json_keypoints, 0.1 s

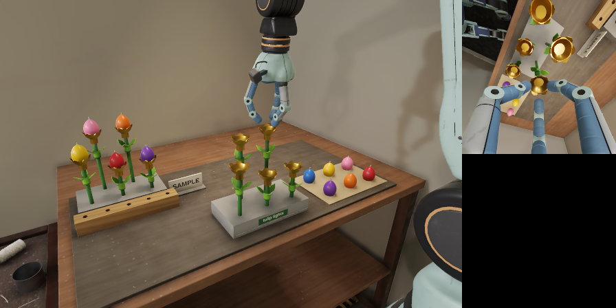R 372 -165 247, 8 -3 -100, 92 -38 9, 31, tips 0 -23 146, 20 12 146, -20 12 147. Base. Camera 31 407 452, 57 -71 -41, -79 -62 -2
{"arm": {"points": [362.1, -161.3, 367.1, 348.3, -155.5, 245.3, 394.9, -174.8, 249.7], "thumb": [0.0, -22.9, 146.2], "index": [20.2, 11.8, 146.4], "middle": [-20.5, 11.6, 146.7]}, "base": [0.0, 0.0, 0.000]}

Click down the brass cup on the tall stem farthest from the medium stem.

{"arm": {"points": [363.6, -162.3, 365.1, 359.4, -160.4, 244.3, 386.5, -171.7, 246.7], "thumb": [0.0, -11.7, 146.2], "index": [10.1, 5.8, 146.4], "middle": [-9.9, 5.5, 146.7]}}
